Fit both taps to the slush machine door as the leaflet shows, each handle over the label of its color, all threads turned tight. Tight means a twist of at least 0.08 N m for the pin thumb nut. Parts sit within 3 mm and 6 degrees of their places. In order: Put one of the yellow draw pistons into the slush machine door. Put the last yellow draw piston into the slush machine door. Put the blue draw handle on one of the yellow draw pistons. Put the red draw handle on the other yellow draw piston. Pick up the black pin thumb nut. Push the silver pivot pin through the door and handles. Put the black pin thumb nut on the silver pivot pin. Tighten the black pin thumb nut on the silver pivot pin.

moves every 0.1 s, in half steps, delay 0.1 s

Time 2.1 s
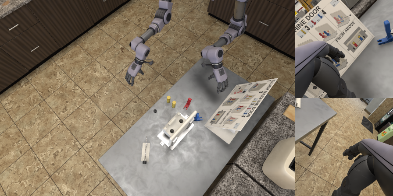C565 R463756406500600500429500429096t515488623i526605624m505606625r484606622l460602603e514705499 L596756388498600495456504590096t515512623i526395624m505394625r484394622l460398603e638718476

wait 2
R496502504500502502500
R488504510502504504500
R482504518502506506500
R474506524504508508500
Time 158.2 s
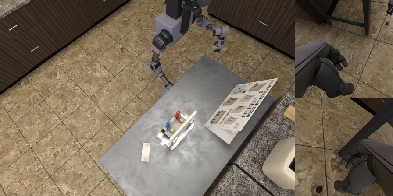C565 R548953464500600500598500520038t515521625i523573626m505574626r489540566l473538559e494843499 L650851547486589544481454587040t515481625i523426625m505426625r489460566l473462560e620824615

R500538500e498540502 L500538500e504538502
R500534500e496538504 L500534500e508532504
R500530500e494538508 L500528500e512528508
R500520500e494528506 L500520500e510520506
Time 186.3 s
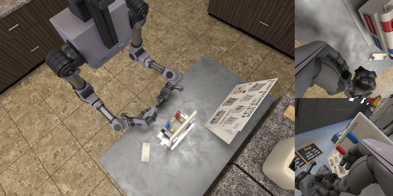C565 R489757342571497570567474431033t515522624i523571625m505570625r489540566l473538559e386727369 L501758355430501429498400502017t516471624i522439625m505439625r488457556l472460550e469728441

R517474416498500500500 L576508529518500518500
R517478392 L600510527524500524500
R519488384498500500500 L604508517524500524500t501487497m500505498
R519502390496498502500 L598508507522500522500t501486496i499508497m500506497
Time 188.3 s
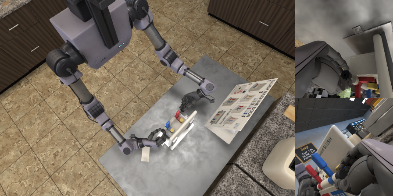C565 R505761310570500571568472432022t515524624i522560625m505561625r489540566l473538560e406725338 L541762347429500430535414464017t516471624i522439626m505438625r488457556l472460550e518714417

R504500504t501517496i499492497m500492497
R504500506t501515496r500500497
R504500504t501515496i499490497m500491497r500500497l500500498
Rr500500497l500500498
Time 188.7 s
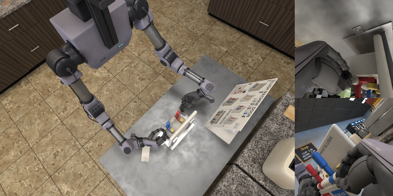C565 R505761311570500571568472432018t515528624i522560625m505560625r489540563l473538557e407725338 L541762347429500430535414464017t516471624i522439626m505438625r488457556l472460550e518714417

Rr500500497l500500498
Rr500500497l500500498
hold
Rr500501497l500501498
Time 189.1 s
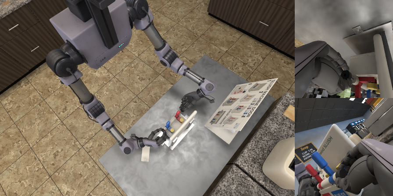C565 R505761311570500571568472432018t515527624i522559625m505560625r489540559l473538554e407725338 L541762347429500430535414464017t516471624i522439626m505438625r488457556l472460550e518714417

L502500502
hold
Rr500501499l500501498
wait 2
Ri499491497m500492497r500501499l500501499 L496500496502498498500t500489497m500504498
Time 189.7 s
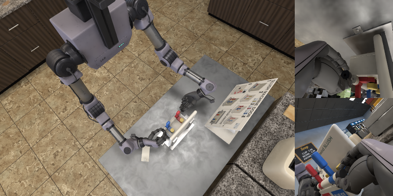C565 R505761311570500571568472432018t515527624i522559625m505560625r488542556l472539551e407725338 L541762347429500430535414464017t516471624i522439626m505438625r488457556l472460550e518714417

R500500502 L492500492
Rt501514496i499492497m500493497 L490500492m500503499
Rt501513497 L494500494t501490498m500504499
L494500494
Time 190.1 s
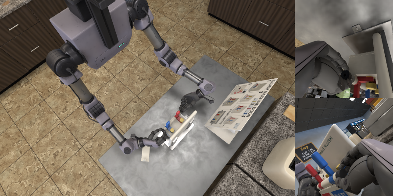C565 R505761311570500571568472432018t515527624i522559625m505560625r488543555l472540550e407725338 L540762346430501429535414464017t514470624i522439626m505438625r488457556l472460550e516715416

L494500494t502490498
L492502494
R500502502504500504500 L494500494496500496500
R502502504526498526500 L496500496476500474500
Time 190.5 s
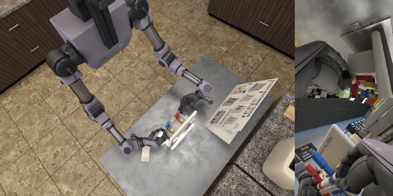C565 R505761311570500571568472432018t515527624i522559625m505560625r488543555l472540550e407725338 L538762345430501429535414464017t515471624i522439625m505438625r488457556l472460550e515715416

R502502504548498548500 L498500500454500452500
R500502504556500556500 L498500500444498444500
R500500504557502560500 L498498500440500441500t502488496
R500500502559502563500 L498498500439500439500t502486496i499508497m500505498
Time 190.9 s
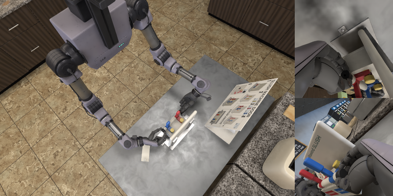C565 R505761311569500572571513431018t515527624i522560625m505560625r488543555l472540550e402727347 L538762344430502429507401491017t515471625i522439625m505438625r488457556l472460550e507722425

R502500502565502567500 L498500500435498433500i499509497
R502500502571500573500 L498500500429498427500t501486496
R502500502573500575500 L498498500427498427500
R502500502569500573500 L498498500429498429500
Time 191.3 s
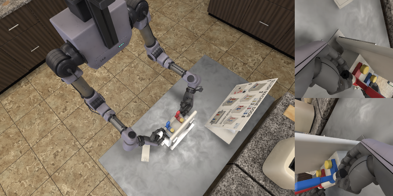C565 R505762311570499571548574453018t515528624i522560625m505561625r488543555l472540550e407727351 L538762344430501428459417538017t516470624i522439625m505439625r488457556l472460550e496726439

R502500502563498569500 L498500502435498433500
R502498502559498563500 L498502500439498439500
R502498502557498560500 L498502500440500441500
R502498502559498561500 L498500500442500442500
